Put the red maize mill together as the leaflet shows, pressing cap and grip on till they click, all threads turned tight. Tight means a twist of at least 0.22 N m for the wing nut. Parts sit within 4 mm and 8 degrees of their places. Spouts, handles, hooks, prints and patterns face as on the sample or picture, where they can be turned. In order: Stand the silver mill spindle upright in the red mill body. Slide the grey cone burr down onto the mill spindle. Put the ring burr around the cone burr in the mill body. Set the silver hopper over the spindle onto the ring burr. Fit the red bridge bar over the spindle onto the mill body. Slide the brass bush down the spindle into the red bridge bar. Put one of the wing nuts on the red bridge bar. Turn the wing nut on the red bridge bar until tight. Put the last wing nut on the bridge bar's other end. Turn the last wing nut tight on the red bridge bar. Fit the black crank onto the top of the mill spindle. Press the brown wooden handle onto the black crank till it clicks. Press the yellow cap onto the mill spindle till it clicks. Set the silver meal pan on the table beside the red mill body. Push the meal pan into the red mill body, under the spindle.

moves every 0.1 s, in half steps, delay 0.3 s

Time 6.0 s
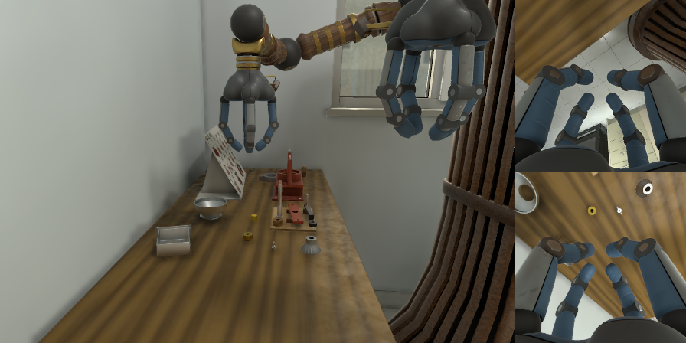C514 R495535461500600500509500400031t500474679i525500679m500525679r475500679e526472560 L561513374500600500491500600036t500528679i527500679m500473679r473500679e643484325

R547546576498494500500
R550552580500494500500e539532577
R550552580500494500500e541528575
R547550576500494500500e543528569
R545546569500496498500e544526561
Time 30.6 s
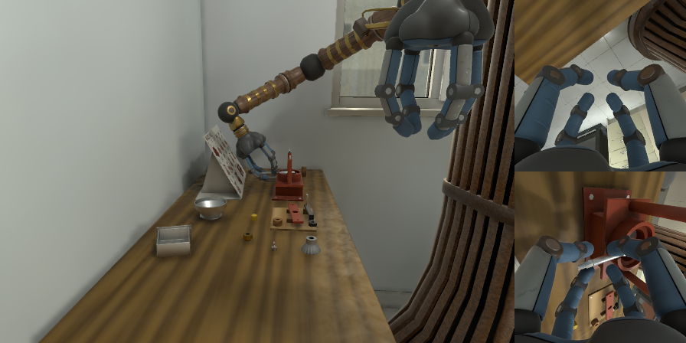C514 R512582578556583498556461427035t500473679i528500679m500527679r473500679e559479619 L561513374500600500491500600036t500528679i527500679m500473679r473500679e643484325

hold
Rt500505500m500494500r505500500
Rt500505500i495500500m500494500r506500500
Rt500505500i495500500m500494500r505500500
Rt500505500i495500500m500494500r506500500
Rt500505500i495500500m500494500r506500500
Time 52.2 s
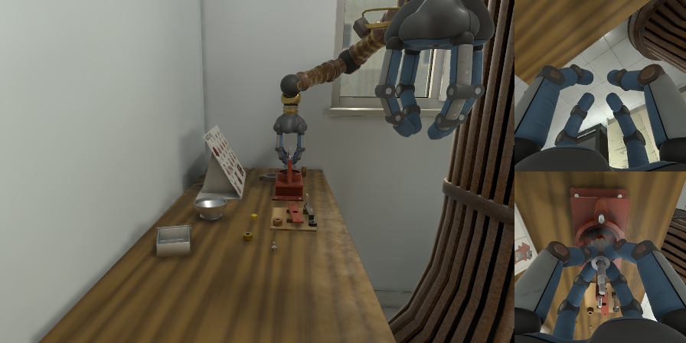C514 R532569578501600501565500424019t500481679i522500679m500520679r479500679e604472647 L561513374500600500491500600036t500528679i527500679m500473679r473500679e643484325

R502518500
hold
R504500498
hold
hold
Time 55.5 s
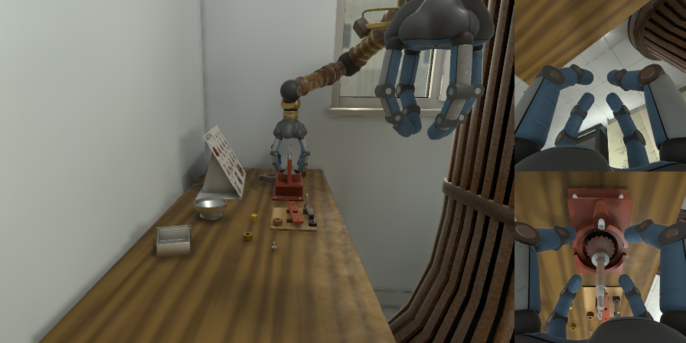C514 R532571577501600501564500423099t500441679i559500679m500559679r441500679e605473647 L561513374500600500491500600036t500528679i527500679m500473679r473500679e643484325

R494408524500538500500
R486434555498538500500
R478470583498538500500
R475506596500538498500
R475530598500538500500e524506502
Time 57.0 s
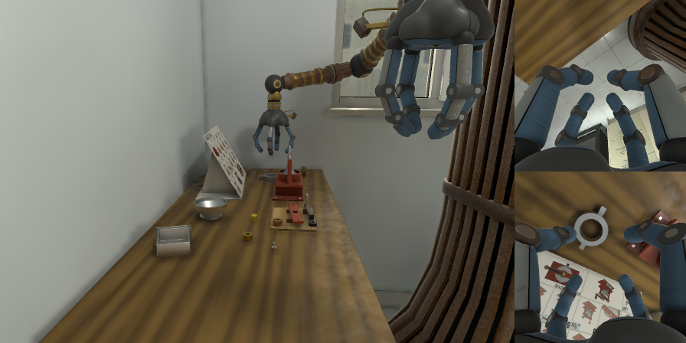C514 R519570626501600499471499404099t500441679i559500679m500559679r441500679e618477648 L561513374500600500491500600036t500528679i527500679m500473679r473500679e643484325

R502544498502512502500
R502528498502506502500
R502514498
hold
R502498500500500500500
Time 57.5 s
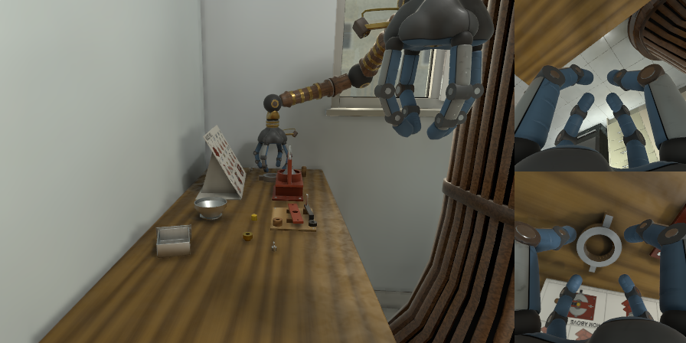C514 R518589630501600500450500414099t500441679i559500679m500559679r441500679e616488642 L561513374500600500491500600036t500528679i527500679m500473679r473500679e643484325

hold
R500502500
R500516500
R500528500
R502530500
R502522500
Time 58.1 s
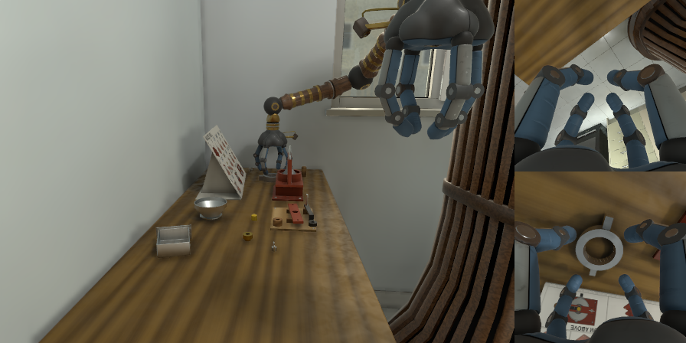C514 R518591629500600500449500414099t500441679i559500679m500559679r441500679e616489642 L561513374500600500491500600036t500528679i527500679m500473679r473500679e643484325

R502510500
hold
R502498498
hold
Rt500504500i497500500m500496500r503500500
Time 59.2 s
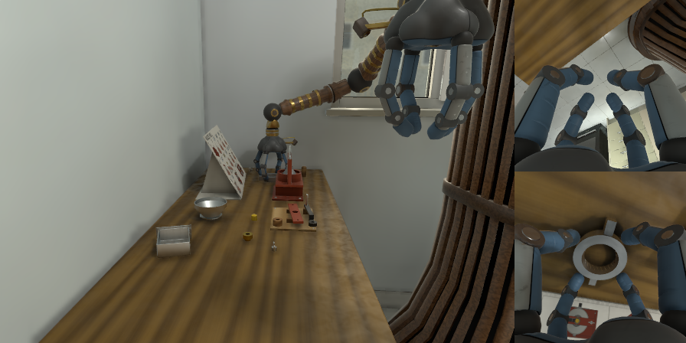C514 R518597630500600500449500414080t500451679i550500679m500550679r450500679e615492640 L561513374500600500491500600036t500528679i527500679m500473679r473500679e643484325

Rt500515494i479500492m500479492r520500492
R502494500r519500493
R502476500i481499493
R502456500
R502432498r518499494
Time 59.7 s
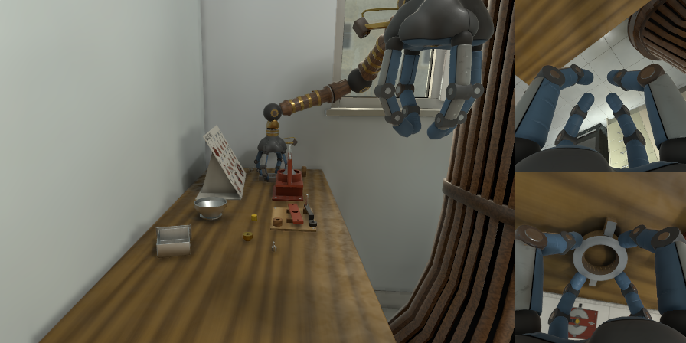C514 R518598630500600500449500414076t500452678i548500678m500548678r453500678e615492640 L561513374500600500491500600036t500528679i527500679m500473679r473500679e643484325

R502412496500502500500e506462523
R502396496e506454525
R505390490500502500500e506452525
R508394473500502500500e505458520
R513402453e503466516
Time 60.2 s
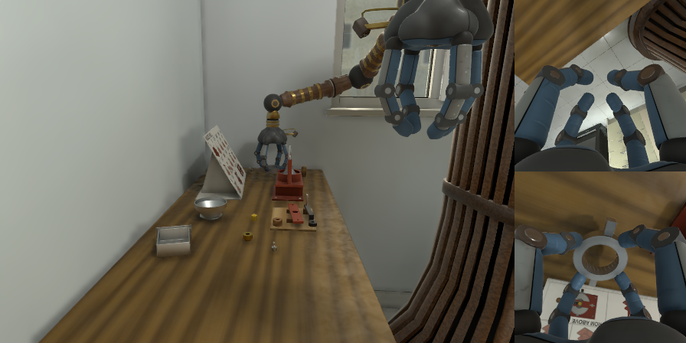C514 R518582629500600500448500414076t500452678i548500678m500547678r453500678e618484645 L561513374500600500491500600036t500528679i527500679m500473679r473500679e643484325

R519412435500502500500e501474510
R524424424e499480508
R526436414498502498500e492490503
R527444408498502498500e484496501
R527448404498502500500e478498498
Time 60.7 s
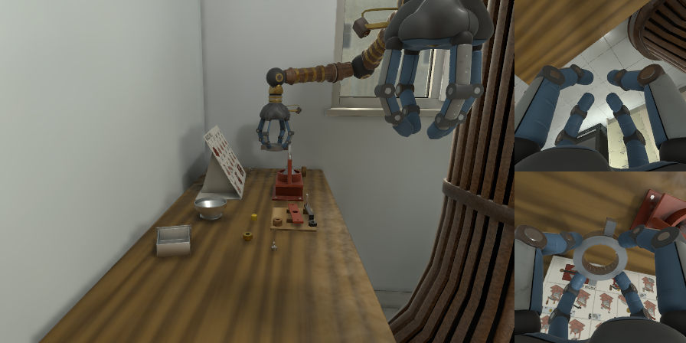C514 R520558620500600501447500415076t500452678i548500678m500547678r453500678e620476648 L561513374500600500491500600036t500528679i527500679m500473679r473500679e643484325

R527452404498502500500e474502496
R529464402e467508492
R529486404500502498500e463518487
R524528422e471534482
R516566445498502500500e488546477
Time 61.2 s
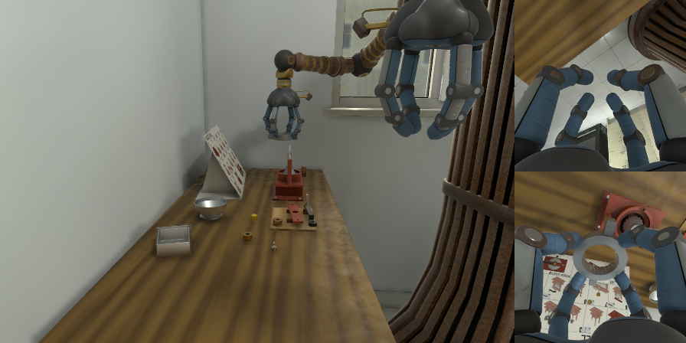C514 R527544596499600501445500416076t500452678i548500678m500547678r453500678e617475649 L561513374500600500491500600036t500528679i527500679m500473679r473500679e643484325

R508586473e502546478
R505586492498502500500e507538482
R504574500
R504558500
R502540500
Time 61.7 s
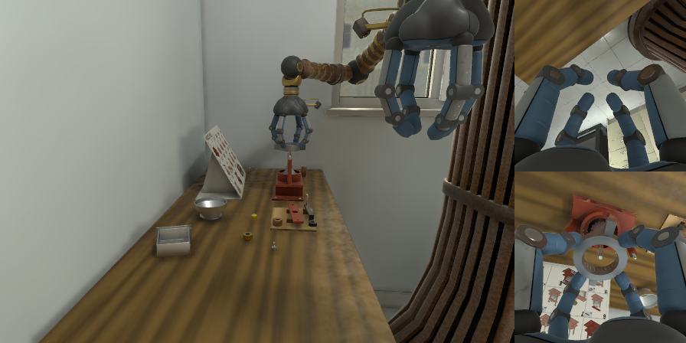C514 R532555578500600501444501417076t500452678i548500678m500547678r453500678e613484644 L561513374500600500491500600036t500528679i527500679m500473679r473500679e643484325

R502524500
R502510500
hold
hold
hold
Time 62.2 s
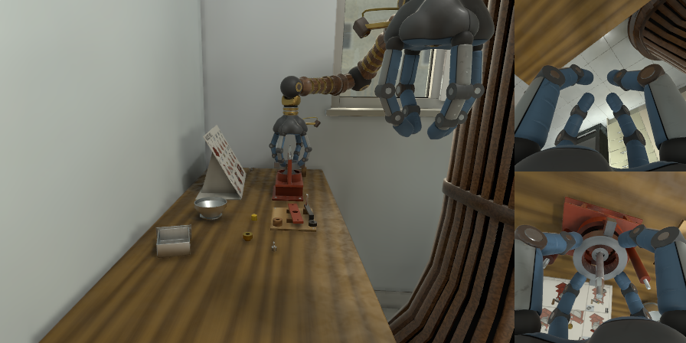C514 R532571577500600500443500418076t500452678i548500678m500547678r453500678e615491641 L561513374500600500491500600036t500528679i527500679m500473679r473500679e643484325

hold
R502502502500502500500
R502510502
R504512500500502500500
R504510500
R502510500
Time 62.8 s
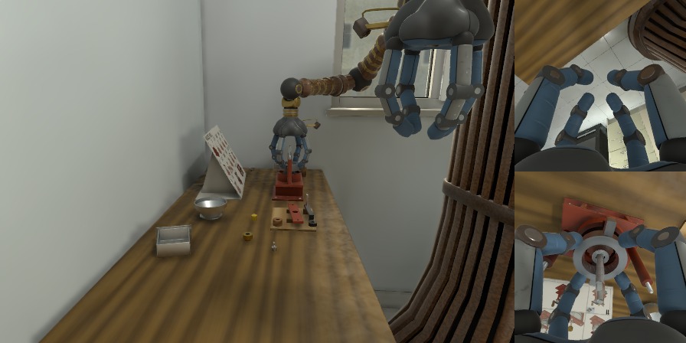C514 R532572578500600500442500418076t500452678i548500678m500547678r453500678e615491640 L561513374500600500491500600036t500528679i527500679m500473679r473500679e643484325

R502508500
R502506498
R502504500
hold
Rt500514496i480498493r518498494
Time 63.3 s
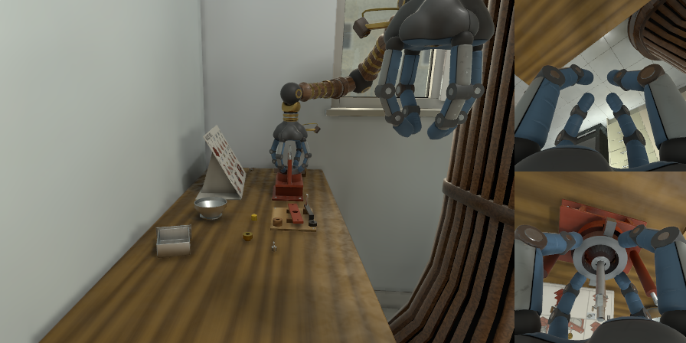C514 R533576578500600500442500419076t500452678i548500678m500547678r453500678e615492640 L561513374500600500491500600036t500528679i527500679m500473679r473500679e643484325

hold
hold
R502498500t500507498i490500497m500490497r509499497
Rt500501500i500501500m500500501r500501500
R502496500t500500499i501500500m500501500r499500500
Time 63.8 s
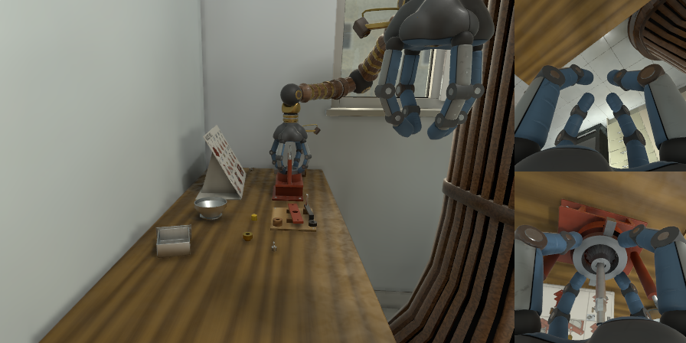C514 R532577578500600500442500419076t500452678i548499678m500547678r453500678e616493639 L561513374500600500491500600036t500528679i527500679m500473679r473500679e643484325

Rt500499500i501500500m500502500r499500500
Rt500498500i502500500r499500500
Rt500498500i502500500m500502500r498500500
Rt500491500i508500500m500509500r491500500
Rt500486500i514500500m500515500r486500500
Rt500483500i518500500m500518500r482500500
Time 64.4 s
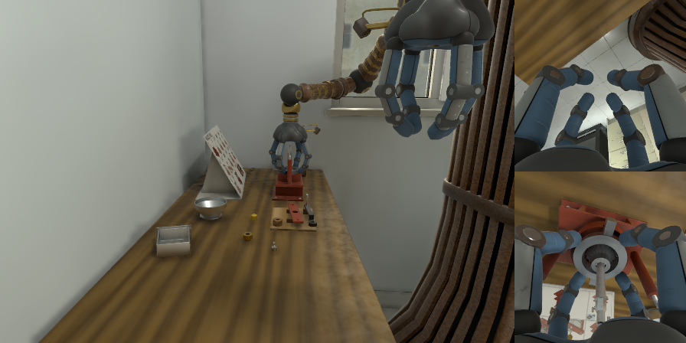C514 R532577578500600500442500419081t500449679i551500678m500550678r450500678e616493639 L561513374500600500491500600036t500528679i527500679m500473679r473500679e643484325

Rt500488500m500514500
Rr492500500
hold
hold
hold
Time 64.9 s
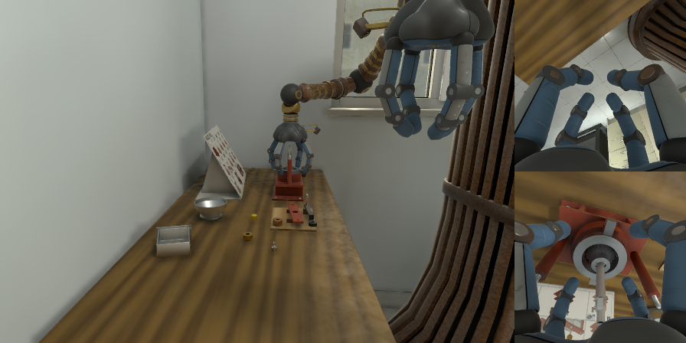C514 R532577578500600500442500419121t500430679i570500678m500570679r431500678e615493639 L561513374500600500491500600036t500528679i527500679m500473679r473500679e643484325

hold
R502498500
R502496500
R502492500
R502480500
R502464500
R502444500
R502424500
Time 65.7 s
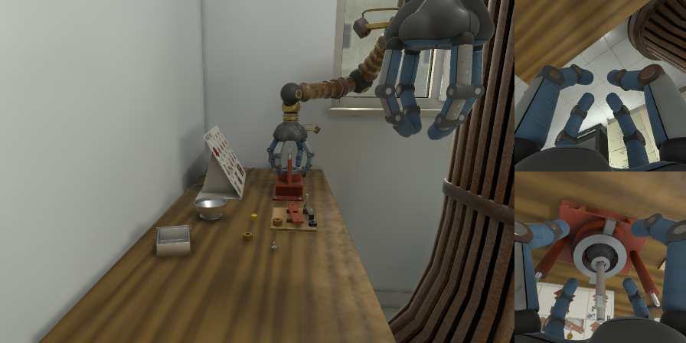C514 R533576578500600500442500419122t500429679i570500678m500571679r430500678e615493639 L561513374500600500491500600036t500528679i527500679m500473679r473500679e643484325

R496408496
R491398489
R472414472
R445446450
R427482432
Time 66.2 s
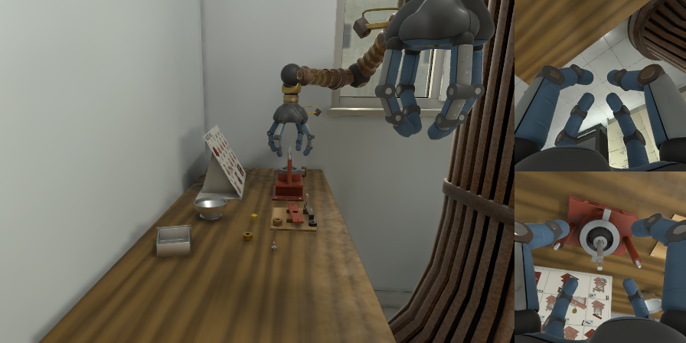C514 R532556577500600500442500419122t500429679i570500678m500571679r430500678e614487643 L561513374500600500491500600036t500528679i527500679m500473679r473500679e643484325

R423510428e391508456
R423526428
R425530430
R427532431
R427534431
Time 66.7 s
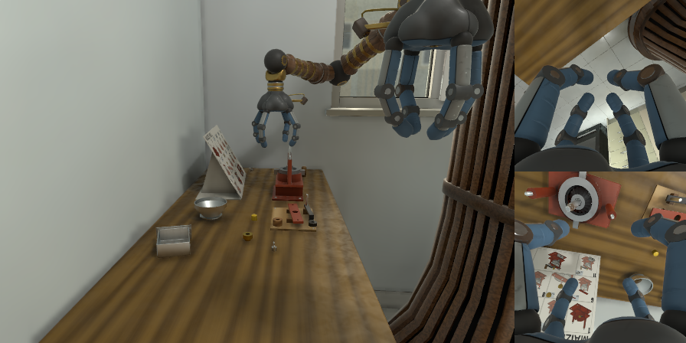C514 R515549562501600500442501419122t500429679i570500678m500571679r430500678e590484637 L561513374500600500491500600036t500528679i527500679m500473679r473500679e643484325

R423534430
R423534432e421502430
R425534432
R425534432
R425536430500498504500
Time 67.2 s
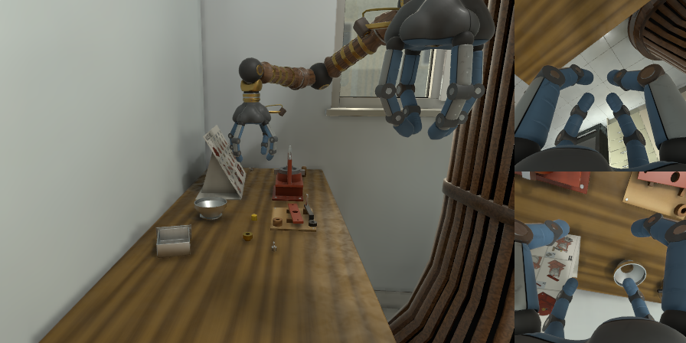C514 R494558542502600500442501419122t500429679i570500678m500571679r430500678e567488620 L561513374500600500491500600036t500528679i527500679m500473679r473500679e643484325

R425536432
R428538437e442496416
R434544443e450496416
R447548456e465502427
R466552471
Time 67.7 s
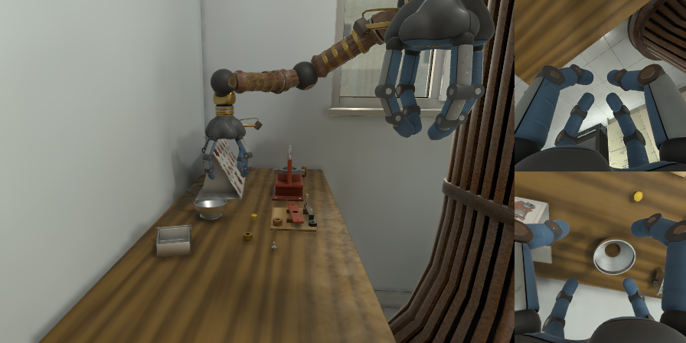C514 R471569522502600501443501418122t500429679i570500678m500571679r430500678e545488594 L561513374500600500491500600036t500528679i527500679m500473679r473500679e643484325

R483548487
R494538498
R500524504
R502512504
hold
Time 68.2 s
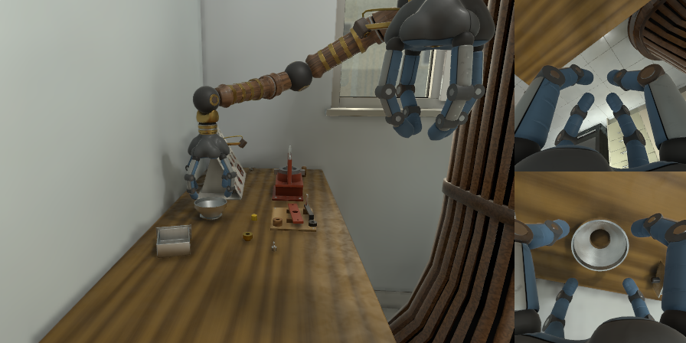C514 R462582513501600500443501418122t500429679i570500678m500571679r430500678e540490580 L561513374500600500491500600036t500528679i527500679m500473679r473500679e643484325

hold
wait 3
R502498504
hold
hold
hold
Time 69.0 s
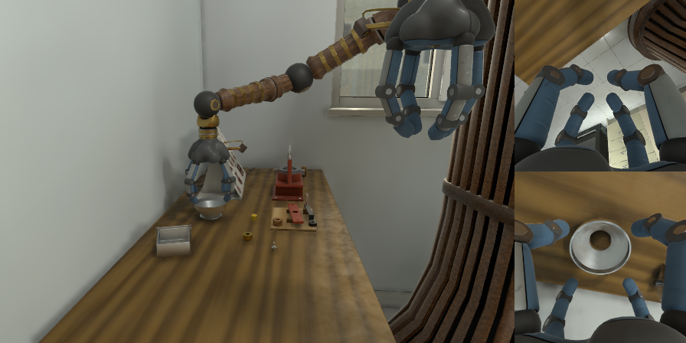C514 R462583514500600500443500418122t500429679i570500678m500571679r430500678e540491580 L561513374500600500491500600036t500528679i527500679m500473679r473500679e643484325

R504516502
R504536502
R504538502
R502528502
R502514502
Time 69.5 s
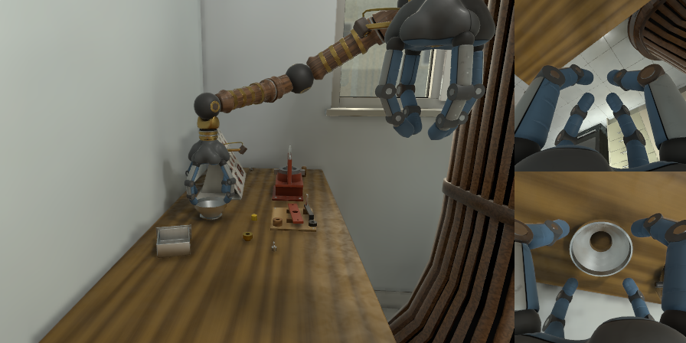C514 R462586514500600500443500418122t500429679i570500678m500571679r430500678e541492580 L561513374500600500491500600036t500528679i527500679m500473679r473500679e643484325

hold
hold
hold
Rt500503500i497500500m500497500r503500500
Rt500508500i491500500m500492500r509500500
Rt500512500i488500500m500488500r512500500
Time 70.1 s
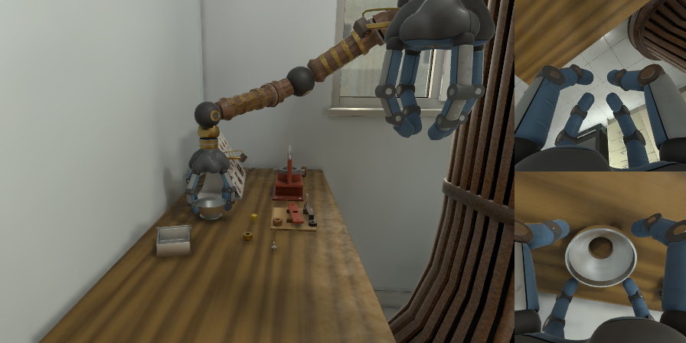C514 R462591514500600500443500418122t500429679i570500678m500571679r430500678e542494577 L561513374500600500491500600036t500528679i527500679m500473679r473500679e643484325

Rt500512500i488500500m500488500r512500500
Rt500502500i497500500m500497500r503500500
Rt500504499i492500499m500492499r508500499
Rt500509498i485500497m500484497r515500497
Rt500512497i482500496m500482496r518500496
R504496502
R506482504e495490508
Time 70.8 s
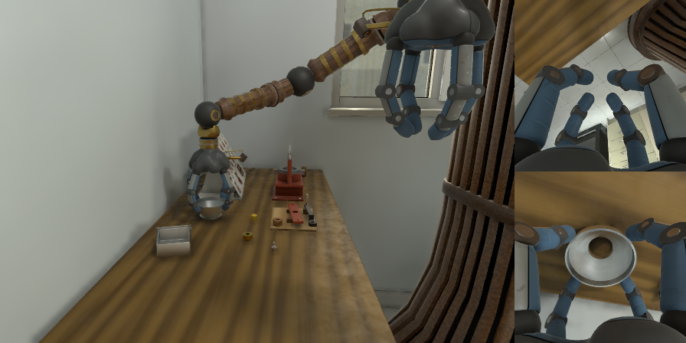C514 R462591514500600500443500418101t500440679i560500679m500561679r440500679e541494577 L561513374500600500491500600036t500528679i527500679m500473679r473500679e643484325

R513468511e499486520
R528456528e513490543
R547452542e526496562
R560446555e537498575
R566440561e542496579
R568438563e544492577
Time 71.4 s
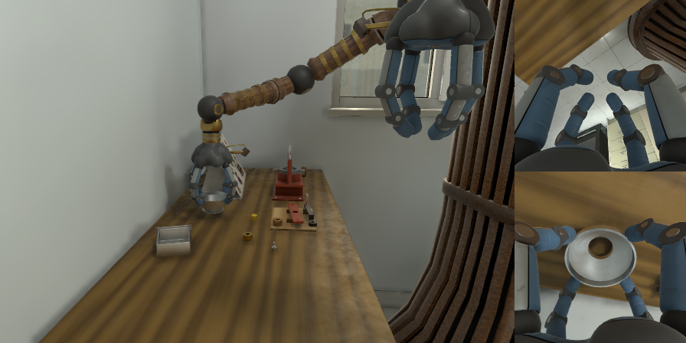C514 R466584518500600500443500418100t500441678i560500678m500560679r440500678e545493588 L561513374500600500491500600036t500528679i527500679m500473679r473500679e643484325

R568440561e547488574
R568440561e547486570
R570440561e549486566
R570440563e552484562
R570440563e554480560
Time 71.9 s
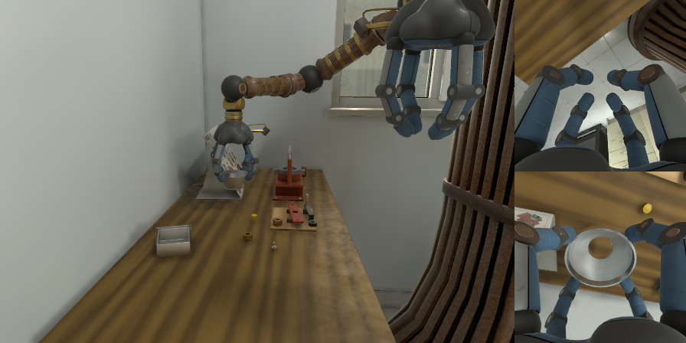C514 R482570532499600500443499418100t500441678i560500678m500560679r440500678e556491606 L561513374500600500491500600036t500528679i527500679m500473679r473500679e644484325

R570440563
R570440561
R568440561
R568440561
R568440561e560462553
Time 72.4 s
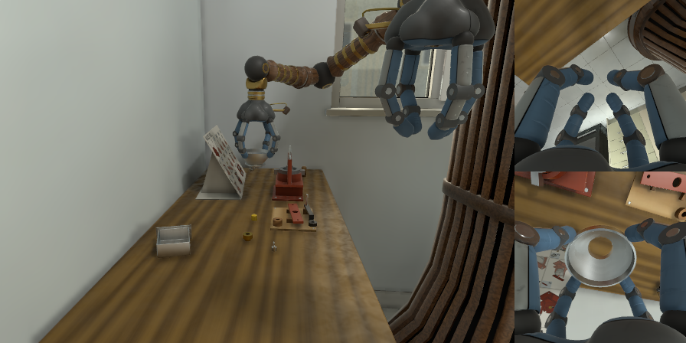C514 R500553549499600500443499418100t500441678i560500678m500560679r440500678e573487625 L561513374500600500491500600036t500528679i527500679m500473679r473500679e643484325

R570440563e556428562
R573448566e566430559
R573466566e581460544
R562512555e580496524
R545558539e568520509
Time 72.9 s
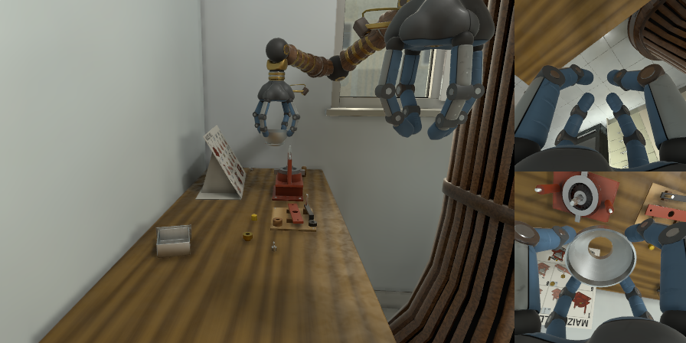C514 R519537565499600500443500418100t500441678i560500678m500560679r440500678e591477641 L561513374500600500491500600036t500528679i527500679m500473679r473500679e643484325

R524584522e540532495
R507588509
R502578502
R502562498
R502544498
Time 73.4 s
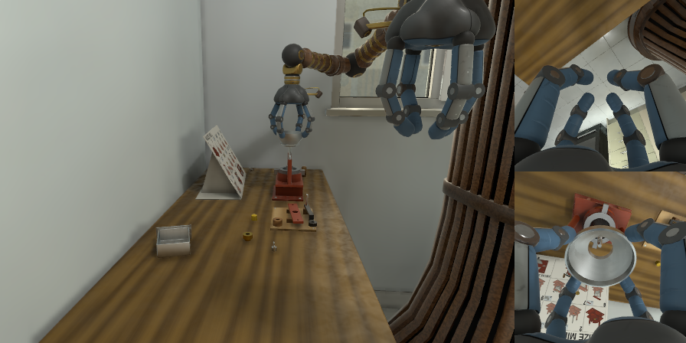C514 R533544578500600500443500418100t500441678i560500678m500560679r440500678e611476647 L562513374500600500491500600036t500528679i527500679m500473679r473500679e643484325

R504530500
R504514500
hold
hold
hold
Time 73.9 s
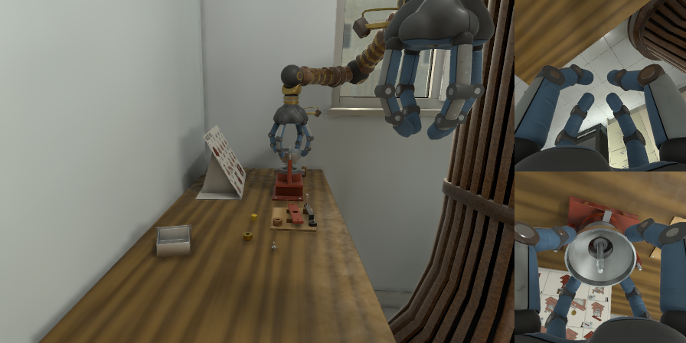C514 R533561578500600500443500418100t500441678i560500678m500560679r440500678e613483644 L561513374500600500491500600036t500528679i527500679m500473679r473500679e643484325

hold
hold
R502498500
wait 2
R500506500
R500514500
R502518500
R502516498
R502514498
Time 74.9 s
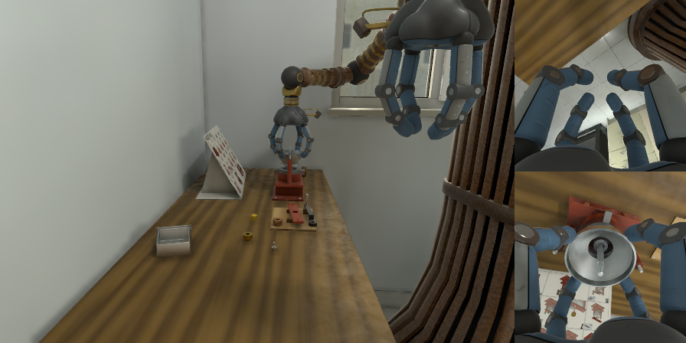C514 R532562578500600500443500418100t500441678i560500678m500560679r440500678e613484644 L561513374500600500491500600036t500528679i527500679m500473679r473500679e643484325

R502510500
R504506502
hold
R502500500
hold
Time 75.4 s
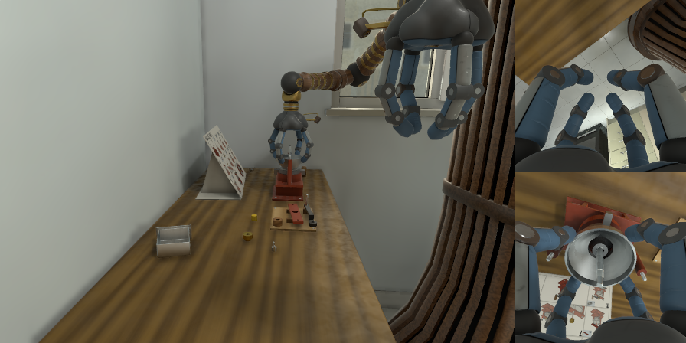C514 R532566578500600500443500418100t500441678i560500678m500560679r440500678e613486643 L561513374500600500491500600036t500528679i527500679m500473679r473500679e643484325

Rt500508498i487500497m500487497r513501497
Rt500503499i495500499m500496499r505500499
R502498500t500499500i501500500m500501500r499500500
Rt500499500i501500500m500501500r499500500
Rt500498500i502500500m500502500r498500500
Rt500498500i502500500m500502500r498500500
Rt500494500i506500500m500505500r494500500
Rt500489500i511500500m500510500r489500500
Rt500485500i515500500m500515500r485500500
Rt500483500i517500500m500517500r483500500
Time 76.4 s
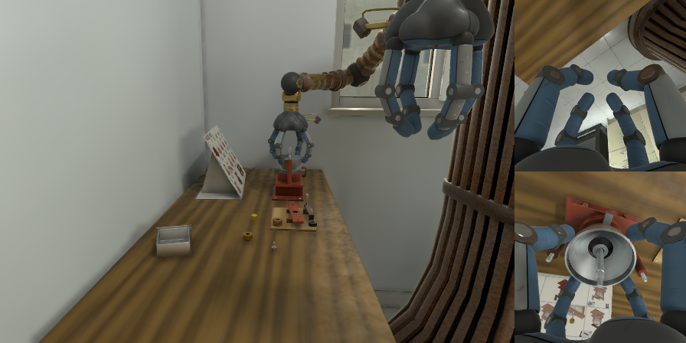C514 R532567578500600500443500418106t500438678i563500678m500563679r438500678e613486643 L561513374500600500491500600036t500528679i527500679m500473679r473500679e643484325

Rt500483500i518500500m500518500r482500500
Rt500483500i518500500m500518500r482500500
Rt500488500m500513500r487500500
hold
hold
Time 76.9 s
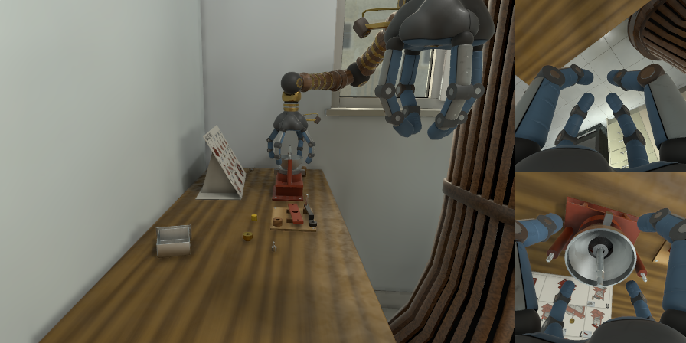C514 R532567578500600500443500418147t500416679i583500679m500583679r417500679e613486643 L561513374500600500491500600036t500528679i527500679m500473679r473500679e643484325

hold
hold
hold
hold
hold
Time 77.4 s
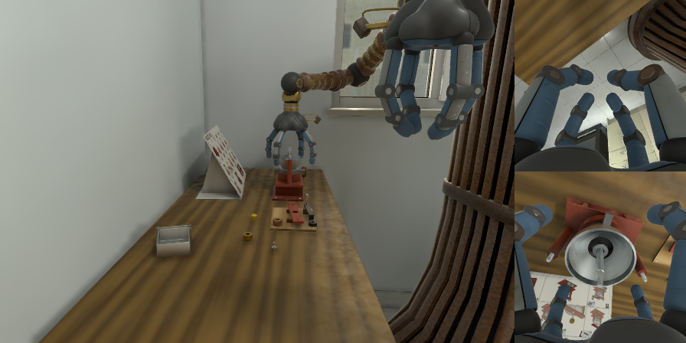C514 R532567578500600500443500418172t500404679i595500679m500596679r404500679e613486643 L561513374500600500491500600036t500528679i527500679m500473679r473500679e643484325

R502498500
R502494500
R502488500500498500500
R502474500500492500500
R500458498500482500500
R493446483500466500500
R482446467500450500500
R470470440500440500500
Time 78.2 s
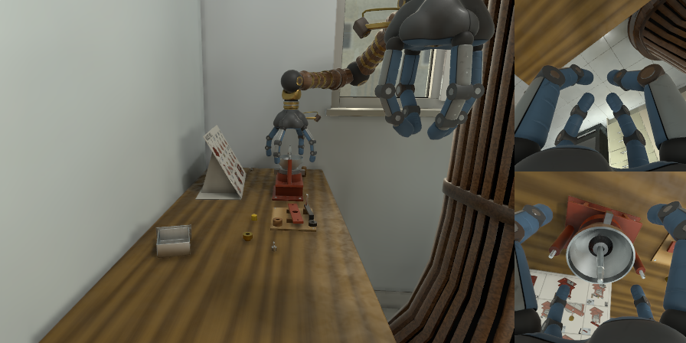C514 R532564578500600500445500417172t500404679i595500679m500596679r404500679e613484644 L561513374500600500491500600036t500528679i527500679m500473679r473500679e643484325

R460496421500436500500
R456514413500436500500
R460522411498436500500
R473526408498436500500
R485526407500436502500
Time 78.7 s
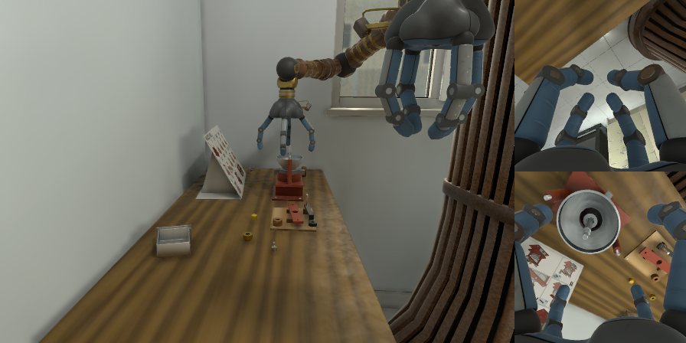C514 R526554566500600501489501401172t500404679i595500679m500596679r404500679e595475643 L561513374500600500491500600036t500528679i527500679m500473679r473500679e643484325

R499526406500436502500e416496448
R511526405498436502500
R525526408498436500500
R535526410498436500500
R538532417498436502500
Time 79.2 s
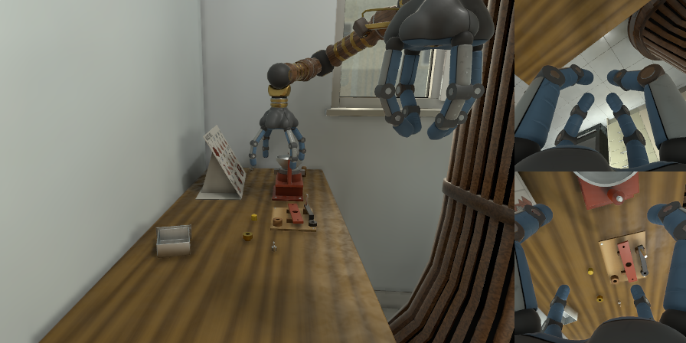C514 R519562540500600501549500413172t500404679i595500679m500596679r404500679e569474630 L561513374500600500491500600036t500528679i527500679m500473679r473500679e643484325

R540542423498436502500
R535556436500438500500
R526566452500442500500
R514566473498450500500
R509558491498460500500
